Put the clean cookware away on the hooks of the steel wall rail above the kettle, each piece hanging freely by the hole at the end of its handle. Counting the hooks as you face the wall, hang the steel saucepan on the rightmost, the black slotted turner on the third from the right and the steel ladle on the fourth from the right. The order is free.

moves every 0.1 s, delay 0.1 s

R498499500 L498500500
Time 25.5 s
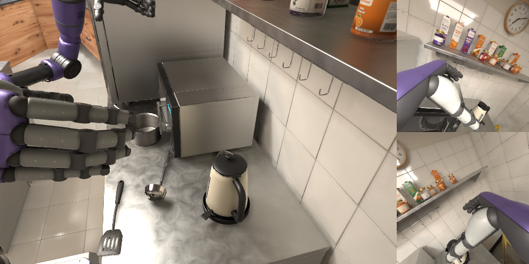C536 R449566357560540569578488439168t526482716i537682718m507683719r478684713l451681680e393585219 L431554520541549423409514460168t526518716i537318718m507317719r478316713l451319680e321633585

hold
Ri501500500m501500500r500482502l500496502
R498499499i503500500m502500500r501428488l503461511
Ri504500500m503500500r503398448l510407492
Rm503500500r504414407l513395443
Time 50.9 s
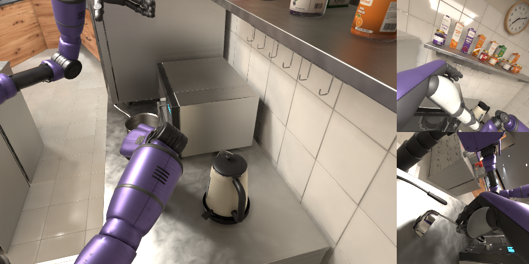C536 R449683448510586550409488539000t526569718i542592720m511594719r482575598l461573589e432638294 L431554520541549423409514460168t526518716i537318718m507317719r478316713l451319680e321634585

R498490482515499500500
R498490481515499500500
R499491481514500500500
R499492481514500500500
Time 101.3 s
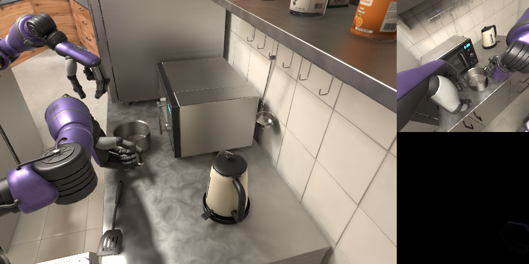C536 R435688463596527507474595484025t526556717i537609719m507606719r478604713l452606691e416614365 L373646527504598483400503496046t526454718i541382720m511382720r483429616l463432604e237622596

Rt500504500i500497500m500495500r500495500l500494500
Rt500504500i500497500m500495500r500495500l500494500
Rt500504500i500497500m500495500r500495500
Rt500499500i500496500m500495500r500495500
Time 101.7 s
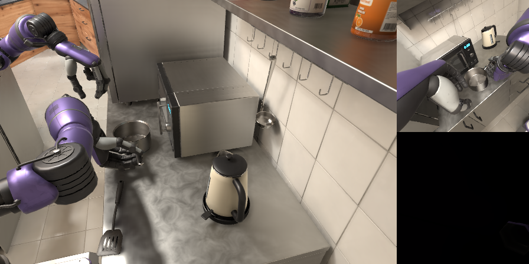C536 R435688463596527507474595484015t527561718i537606719m507600719r478597713l451598691e416614365 L373646527504598483400503496046t526454718i541382720m511382720r483429616l463432604e237622596

Rm500495500
Ri500496500m500500499
Ri500496500m500501499
Rm500501500
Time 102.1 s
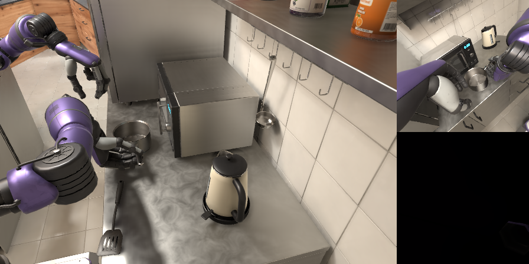C536 R435688463596527507474595483012t527560718i537601719m507596719r478593713l451596691e416614366 L373646527504598483400503496046t526454718i541382720m511382720r483429616l463432604e237622596

Ri500496500
Ri500496500
Rt500502500i500501500l500501500
Rt501511497i500497498m500497498
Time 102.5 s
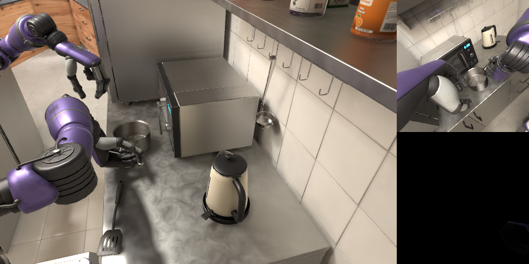C536 R435688463596527507474595483011t526560718i537598720m507597720r478593713l451596691e416614366 L373646527504598483400503496046t526454718i541382720m511382720r483429616l463432604e237622596

Rt502520494i499492496m500495497r500498499
Rt502525492i499487496m500493497
Ri499488496r500497499
Rr500496498
hold
Rr501497499
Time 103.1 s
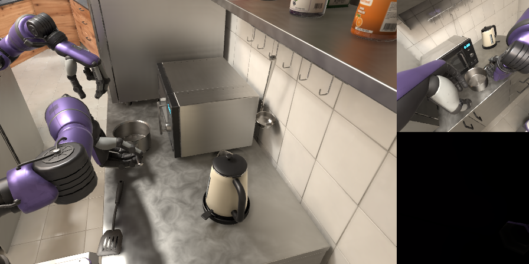C536 R435688463596527507474595483006t527564717i536597719m506596719r478592712l451597691e415614366 L373646527504598483400503496046t526454718i541382720m511382720r483429616l463432604e237622596

hold
R499498499501500499500
R498492499502500497500e503512496
R498485499502500494500e503518497
R498481499503500493500l501499499e502510498
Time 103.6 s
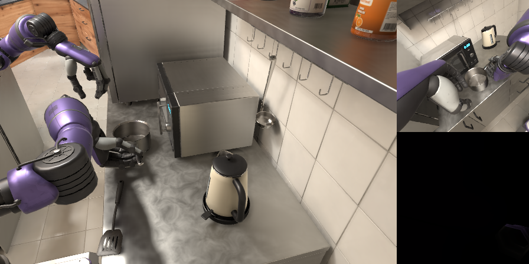C536 R435687463596526507476596484006t526564717i536597719m506596719r478593713l451597691e416615365 L373646527504598483400503496046t526454718i541382720m511382720r483429616l463432604e236622596

R498481500503500492500e500499500
R498480500504500492500m501493497r501493497l501495499e500493499
R498479498504500493500i500491497l501495499
R505474488504497496500
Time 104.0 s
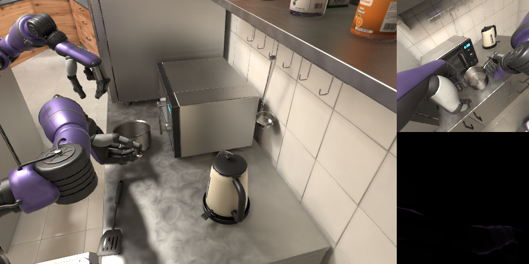C536 R435678463599513508488598486006t525563717i536595718m507596719r478596714l451600692e415615367 L374646527504598483400503496046t526454718i541382720m511382720r483429616l463432604e237622596

R512470478505494500500
R517468471505493501500
R517467470504493500500e520483449
R516468472503494499500e515476451
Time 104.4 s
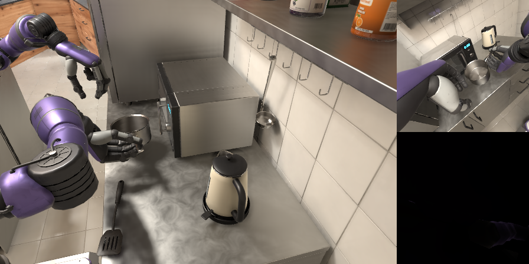C536 R438668457599509515493599488006t525563717i537595718m507596719r478595714l451600692e421607354 L374646527504598482400503496046t526454718i541382720m511382720r483429616l463432604e236622596

R515467473503495500500e513477449
R515467472503495500500t505524492i499493497r501492496l501495498e512484448
R516467472503495500500e511489446
R517467473503494500500
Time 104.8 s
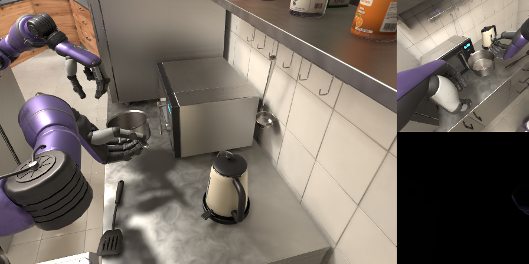C536 R446653444596507528496599488006t525563717i537595718m507596719r478595714l451600692e426595333 L373646527504598482400503496046t526454718i541382720m511382720r483429616l463432604e236622596

R516468473503495500500
R514470474503496500500
R513473477503496500500
R511476481504496500500
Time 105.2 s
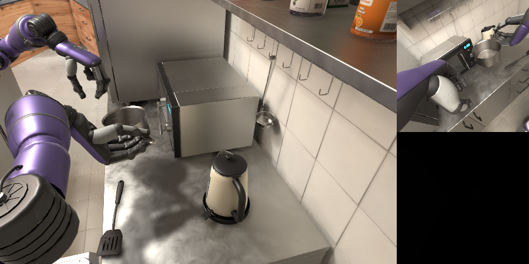C536 R453642435593505537499599489006t525563717i537595718m507596719r478595713l451599691e428589310 L374646527504598482400503496046t526454718i541382720m511382720r483429616l463432604e236622596

R509479484503497500500
R504487490503499500500e500504481
Re501505493
hold
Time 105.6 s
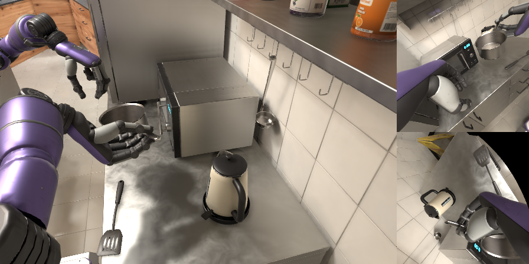C536 R457632427590504544501599490006t525563717i537595718m507596719r478595713l452599691e427587296 L374646527504598482400503496046t526454718i541382720m511382720r483429616l463432604e236622596

hold
R512486491502499501500
R524473482501495500500
R531466477500493500500t504525492i499491497r501496498l501497499
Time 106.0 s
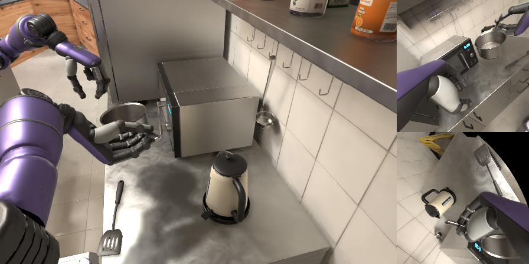C536 R459631426590502544503599490006t525563717i537595718m507596719r478595713l451599691e427586295 L373646528504598483400503496046t526454718i541382720m511382720r483429616l463432604e236622596

R530468477500493500500
R529468479500494499500e492502459
R529469480500495499500
R530468481500495499500
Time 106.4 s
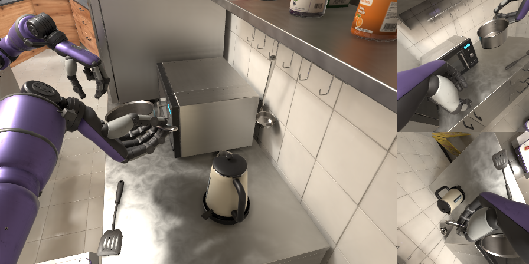C536 R473618418585502553506599486006t525563717i536595718m507597719r478597714l452601692e423584274 L374646527504598483400503496046t526454718i541382720m511382720r483429616l463432604e236622596

R531470481500495499500
R533471484500496498500
R535473487500497497500
R537474490500497497500e499505493
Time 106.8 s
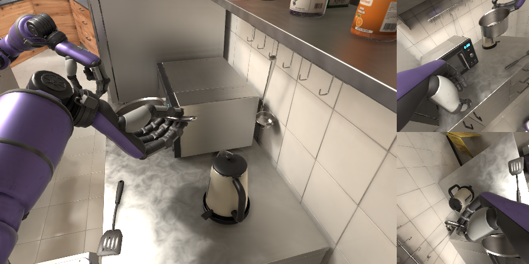C536 R485607411580502560511598483006t525563717i536594718m507597719r478597714l452601692e419584261 L374646527504598483400503496046t526454718i541382720m511382720r483429616l463432604e236622596

R538476491500497497500e500504497
R538477492500497497500
R539479494499498497500
R540482497499498497500l500496499
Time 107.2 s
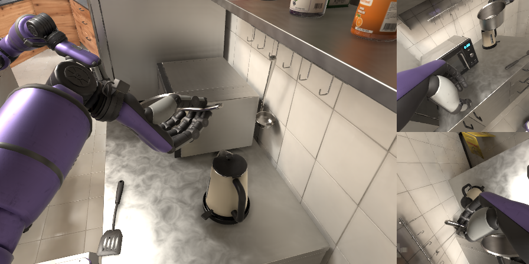C536 R502596407576499565518596480006t525563717i536594718m507597719r478597714l452601692e417584257 L374646527504598483400503496046t526454718i541382720m511382720r483429616l463432604e236622596

R541485501500498497500e508506515
R542488503501499496500
R542489505501499496500
R541493508500499497500
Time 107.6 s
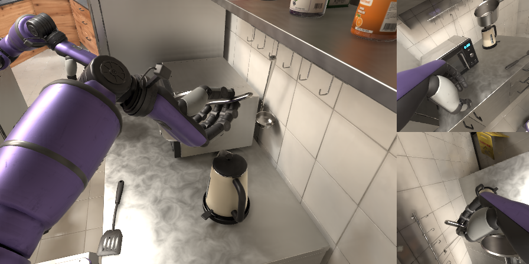C536 R523589407572497569526594477006t525563717i536595718m507597719r478597714l451601692e419584260 L373646527504598483400504496046t526454718i541382720m511382720r483429616l463432604e236622596

R541495509500500498500
R541497510501500498500e513508534
R540497510501500497500
R534496509501500497500
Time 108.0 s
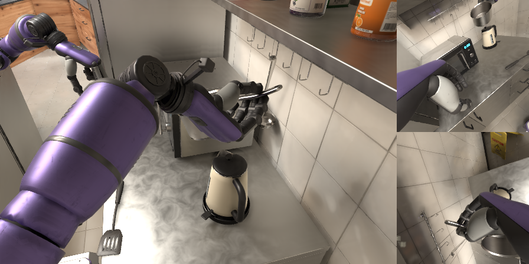C536 R543587411570495572532592476006t525563717i536595718m507597719r478597714l451601692e422586269 L374646527504598483400504496046t526454718i541382720m511382720r483429616l463432604e236622596

R527498507501500499500
R519498506501500500500
R513497505 L498498499500500500500
R510497504502501500500
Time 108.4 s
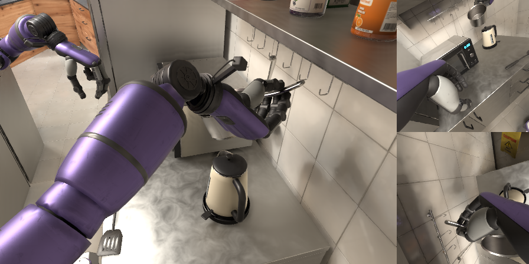C536 R557586414568493573537590475006t525563717i536595718m507597719r478597714l451601692e425588277 L374646527504598483400504496046t526454718i541382720m511382720r483429616l463432604e236622596

R508497504
R504499503501501501500
hold
hold
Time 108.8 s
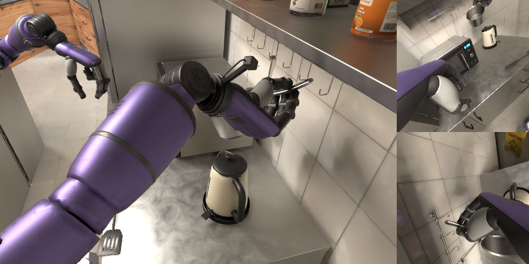C536 R562586415568491573539589475006t525563717i536595718m507597719r478597714l451600692e426589280 L374646527504598483400504496046t526454718i541382720m511382720r483429616l463432604e236622596

hold
hold
R498498500501500503500
R500498501
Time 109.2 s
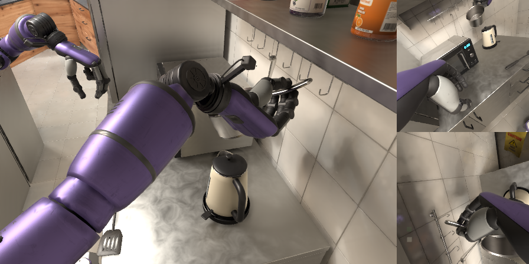C536 R562586415568491573539589475006t525563717i536595718m507597719r478597714l451600692e426589280 L374646527504598483400503496046t526454718i541382720m511382720r483429616l463432604e236622596

R504499502
R507501503 L498499500
R509502503
R508501503
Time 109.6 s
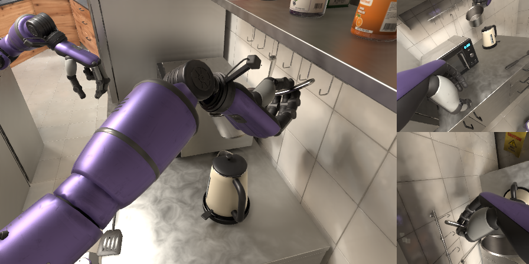C536 R564587416568492573538589475006t525563717i536595718m507597719r478597714l451600692e427589283 L373646527504598483400504496046t526454718i541382720m511382720r483429616l463432604e236622596

R507499503
R507499503
R508500502
R506501502
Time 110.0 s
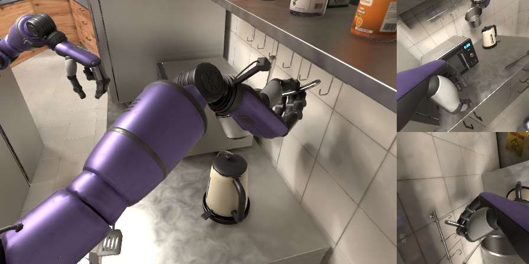C536 R569588418568492573538589475006t525563717i536595718m507597719r478597714l451600692e428590287 L373646527504598483400504496046t526454718i541382720m511382720r483429616l463432604e236622596

R503501501t506524492r500495498
R501501499
R501501498
R501502499
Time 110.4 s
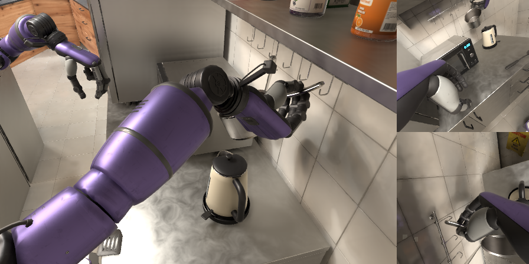C536 R572590419568492573538589475006t525563717i536595718m507597719r478596714l451600692e428591290 L373646527504598483400503496046t526454718i541382720m511382720r483429616l463432604e236622596

R500502499
R498501499
R498501498
R499503498502500501500
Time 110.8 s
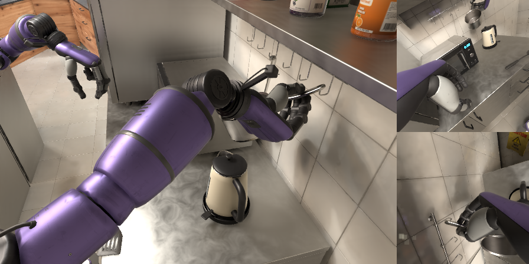C536 R573592419568492573538589475006t525563717i536595718m507597719r478596714l451600692e428592290 L374646527504598483400503496046t526454718i541382720m511382720r483429616l463432604e236622596

R500506499503499499500
R500506499503499498500
Re503509512
hold
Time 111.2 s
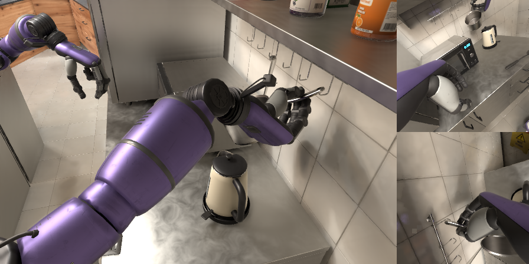C536 R574594419567488573541588476006t525563717i536594718m507597719r478597714l451600692e429595288 L374646527504598483400504496046t526454718i541382720m511382720r483429616l463432604e236622596

hold
hold
hold
R500501500502500499500
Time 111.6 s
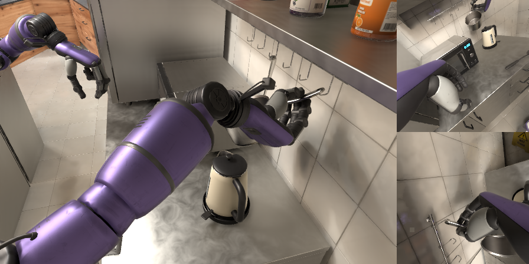C536 R574594419567487573542588477006t525563717i536595718m507597719r478596714l451600692e429595287 L373646527504598483400503496046t526454718i541382720m511382720r483429616l463432604e236622596

R501504501504500495500
R502506500505499493500
R503506500506499493500
R503505500506497492500
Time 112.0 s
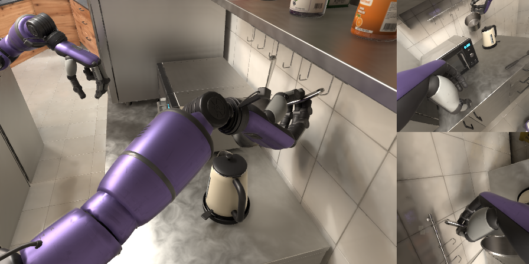C536 R574595419566481573548585479006t525563717i536594718m507597719r478596713l451600691e429599285 L373646527504598483400504496046t526454718i541382720m511382720r483429616l463432604e236622596

R503504500506496490500
R504504499506495490500
R504505499506494490500
R504504499505493490500
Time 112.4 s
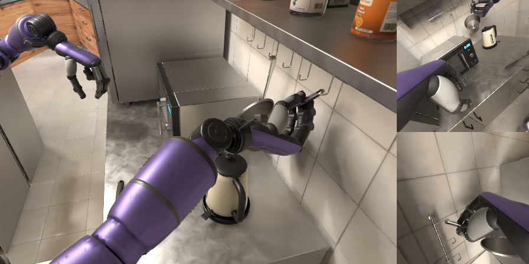C536 R576597420558466574562577486005t525564717i536594718m507597719r477596713l451600691e431611283 L373646527504598483400504496046t526454718i541382720m511382720r483429616l463432604e236622596

R503504499505493490500
R504503498504493491500
R504504498503493491500
R503502497499494492500l498498500
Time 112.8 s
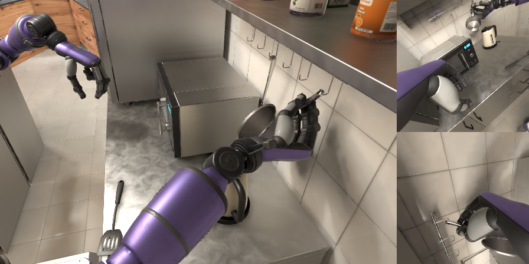C536 R578599419541452578577564499004t524565717i536595718m507596719r478595713l452599691e432626283 L374646527504598483400504496046t526454718i541382720m511382720r483429616l463432604e236622596

R501503496495495493500t507521493i500489496
R501501495493496494500
R501501495493497494500l499496499e502476519
R503501494492498495500e504474523
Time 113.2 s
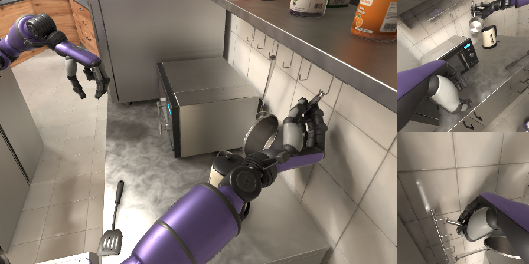C536 R580600418526452584585552503002t525567716i537596719m507595719r478592712l452599692e432626284 L373646527504598483400504496046t526454718i541382720m511382720r483429616l463432604e236622596

R503500494492498495500e502471525
R502500494492498495500e501471527
R501500493492499495500i499488495l498498500e503479528
R501500494491500496500e503481529
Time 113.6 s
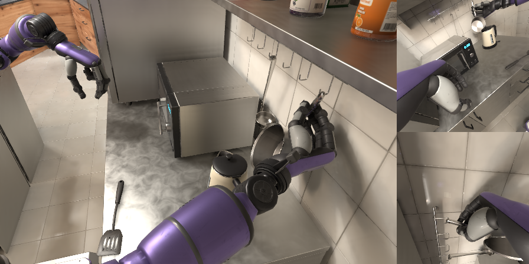C536 R581601417517459589590544503002t525567716i537597719m507595719r478592712l452597691e432616286 L374646527504598483400503496046t526454718i541382720m511382720r483429616l463432604e236622596

R501500494491500496500e502484530
R501499493492500495500e502489532
R501500494492500495500
R500501496
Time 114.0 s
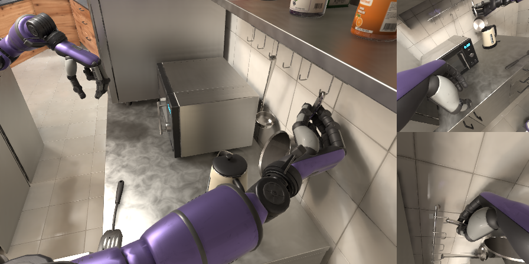C536 R583602415511470595594534500002t526567716i537597719m507595719r478592712l451597691e431608289 L373646527504598483400503496046t526454718i541382720m511382720r483429616l463432604e236622596

R498504497
R497504499500501501500
Rt506519494i498486495r500499500l499500500
hold
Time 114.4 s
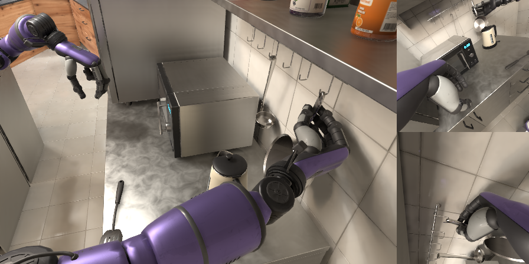C536 R583602414510474596595531499002t526567716i537597719m507595719r478592712l451597692e431606291 L373646527504598483400503496046t526454718i541382720m511382720r483429616l463432604e236622596

hold
R497500499501500502500
Rr500499500l500499499
hold
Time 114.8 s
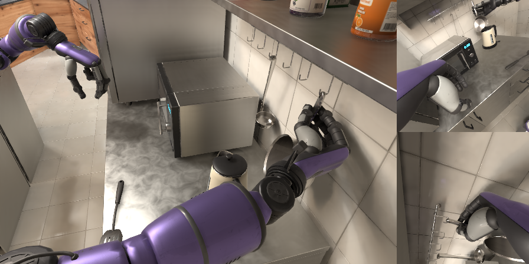C536 R583602414510474596595531499002t525567716i536597719m507595719r478591712l450597692e431605291 L373646527504598483400503496046t526454718i541382720m511382720r483429616l463432604e236622596

R496500498
hold
R497499499501500502500
hold
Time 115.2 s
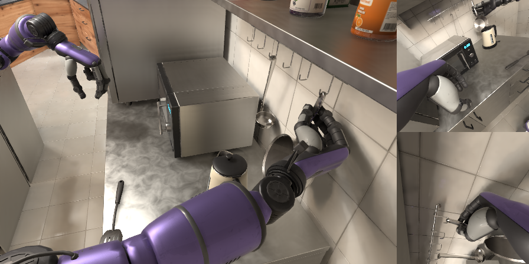C536 R583602414510474596595532499002t526568716i536597719m507595719r478591712l451597691e431605291 L373646527504598483400503496046t526454718i541382720m511382720r483429616l463432604e236622596

Rt505518494i500485494l501498500
hold
hold
R496501498499501499500t503511497i499491497m500497499l500499500
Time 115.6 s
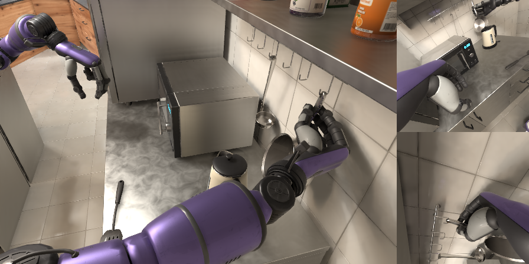C536 R583602414510473596594533499002t526567716i537597719m507595719r478591712l451597691e431605291 L374646527504598483400503496046t526454718i541382720m511382720r483429616l463432604e236622596

Rt500502500i499499500m500499500l499500500
Rt500499500i499501500m500501500r500501500l500502500
R498500498500500500500t500498500i500503500m500503500r500503500l500503500
Rt501497500i500504500m500504500r500505500l500503500
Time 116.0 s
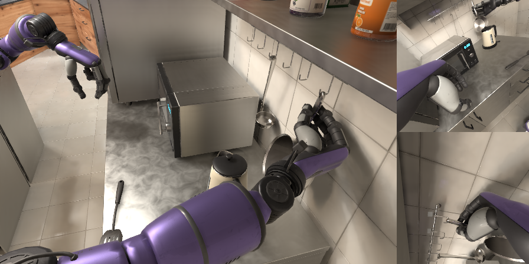C536 R583602414510474596595532499004t525566717i537598719m507595719r478591712l451597692e431605290 L374646527504598483400503496046t526454718i541382720m511382720r483429616l463432604e236622596

Rt501494500i500507500m500508500r500509500l501504499
R496503499t501487500i500511500m500514500r500517500l499514499
Rt500490500r500516501l501519499
Rt500493501r500511501l500514500
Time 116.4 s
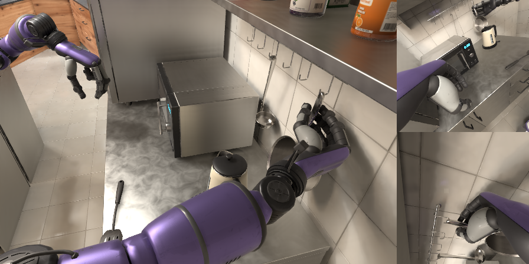C536 R583602414510474596595531499020t526559717i537606719m507605719r478602712l452605691e431605291 L373646527504598483400503496046t526454718i541382720m511382720r483429616l463432604e236622596

Rl501504500
Ri500501500
Rr500501500l500498500
hold
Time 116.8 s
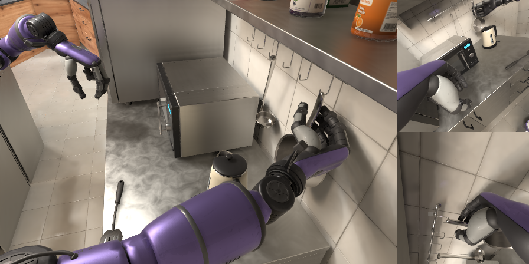C536 R583602414510474596595531499033t526552718i537611719m507612719r478612713l452618691e431605291 L373646527504598483400503496046t526454718i541382720m511382720r483429616l463432604e236622596

hold
hold
hold
R496503491499501499500
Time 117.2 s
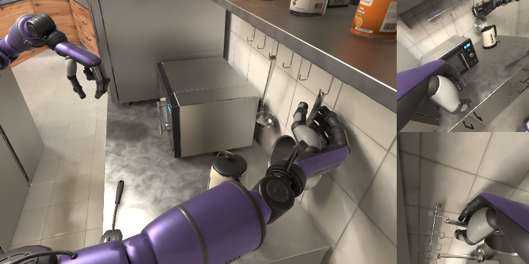C536 R583602414510474596595532499034t526552718i537612719m507612719r478613713l452617691e431605291 L373646527504598483400503496046t526454718i541382720m511382720r483429616l463432604e236622596

R494509474499501498500
R491513458
R486513454
R478510461
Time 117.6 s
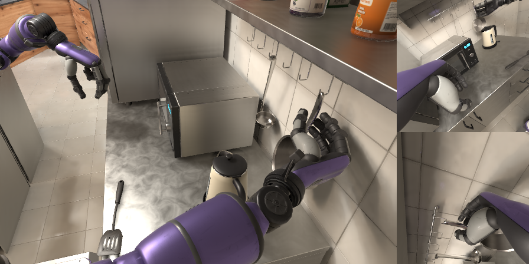C536 R581604405511475596595530496034t526552718i537612719m507612719r478613713l452617691e430607279 L373646527504598483400503496046t526454718i541382720m511382720r483429616l463432604e236622596

R467506474
R459503483
R456501487500497499500
R455501490499496498500
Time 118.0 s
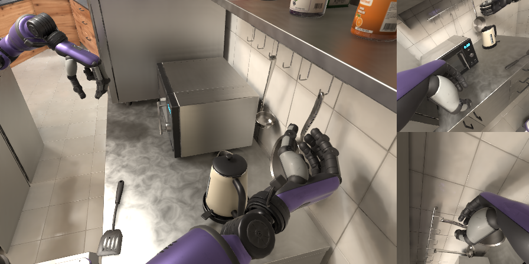C536 R569607393513476596595531495034t526552718i537612719m507612719r478613713l452617691e423611256 L373646527504598483400503496046t526454718i541382720m511382720r483429616l463432604e236622596

R455500496497495498500
R455500501495494497500
R454498504493494497500
R454499505492494497500
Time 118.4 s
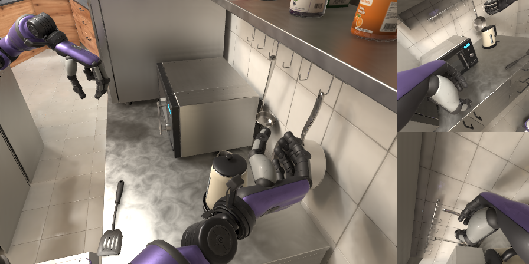C536 R552607389512481597595530494034t526552718i537612719m507612719r478613713l452617691e415613239 L373646527504598483400503496046t526454718i541382720m511382720r483429616l463432604e237622596

R454497505491494497500
R454499505490494497500
R454498505490494497500
R461500505492494498500
